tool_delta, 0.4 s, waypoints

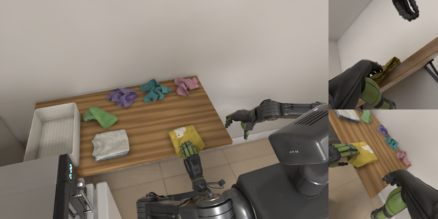R 303 853 707, 1 100 0, -67 1 74, 84, tips 15 -3 125, 21 96 126, 4 97 125, -13 97 121, -28 96 107. L 91 982 685, -27 34 90, 10 94 -33, 87, tips 15 4 124, 21 -98 126, 4 -98 126, -12 -99 121, -27 -96 107. Base. Camera 1863, -2 71 71, 100 3 0

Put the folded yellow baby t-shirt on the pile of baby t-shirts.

R500500500500500500499t500500500i500501500m500499500r500500501l500502500 L500517505500500500499t500500500i500500500m500500500r500500500l499497498 B500500500
